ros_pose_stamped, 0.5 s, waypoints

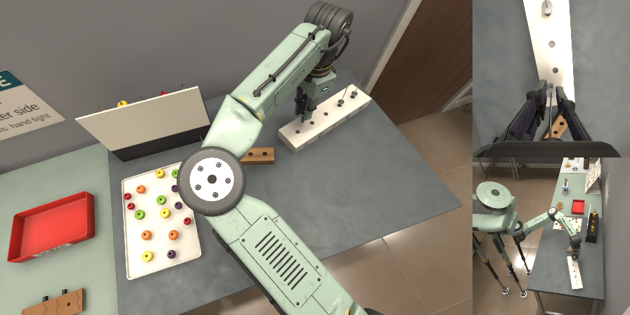R 734 -152 957, 0 0 -100, -100 -8 0, 16. Base. Camera 382 125 1486, 48 -8 -88, -34 -94 -10
pose: {position: {x: 0.7342, y: -0.1521, z: 0.9569}, orientation: {x: 0.736, y: -0.677, z: -0.003, w: 0.000}}
gripper: {position: 0.0163}
base: {forward: 0.0000, left: 0.0000, turn_left: 0.000}

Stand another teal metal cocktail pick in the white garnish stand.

pose: {position: {x: 0.7394, y: -0.2337, z: 0.9508}, orientation: {x: 0.783, y: -0.622, z: 0.002, w: -0.002}}
gripper: {position: 0.0123}
base: {forward: -0.0001, left: 0.0001, turn_left: 0.000}
